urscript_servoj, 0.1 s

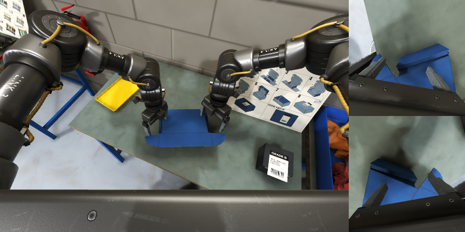R joints 90 19 -121 95 -60 5 37, 480 -170 125, -14 1 -99, -78 -62 10, 107. L joints 90 5 -127 89 -53 8 49, 470 79 106, -13 -2 -99, 80 -59 -9, 107. Torso joints 864. Base. Head 0 58. Camera 119 0 746, 53 0 -85, 0 -100 0
servoj([1.5625, 0.3294, -2.1147, 1.6503, -1.0490, 0.0870, 0.6388]) # right
rq_move(6) # right
servoj([1.5654, 0.0806, -2.2123, 1.5612, -0.9228, 0.1313, 0.8485]) # left
rq_move(6) # left
set_torso([0.864])
set_base([0.000, 0.000, 0.0000])
set_head([0.0009, 1.0133])

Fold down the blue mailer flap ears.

servoj([1.5402, 0.3389, -2.1189, 1.6817, -1.0340, 0.0332, 0.6563]) # right
servoj([1.5396, 0.0751, -2.2207, 1.5449, -0.9125, 0.1088, 0.8411]) # left
